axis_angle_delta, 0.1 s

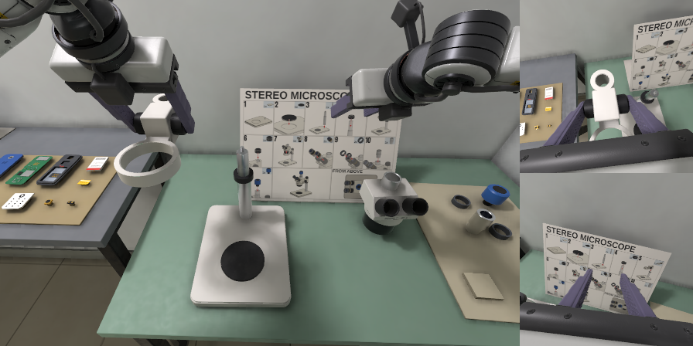R 584 -287 1002, 76 -6 -65, -8 -100 0, 60. L 566 85 1020, 49 -10 -87, -20 -98 0, 86. Base. Camera 153 -15 1247, 74 -13 -66, -18 -98 0

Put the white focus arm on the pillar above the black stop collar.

right position: 0.0 0.0 0.1; rotation: 0.47 -0.84 0.26 0.1
left position: -1.8 -3.0 1.6; rotation: -0.45 -0.81 -0.38 0.3; gripper: 7.6
base: 0.0 0.0 0.0
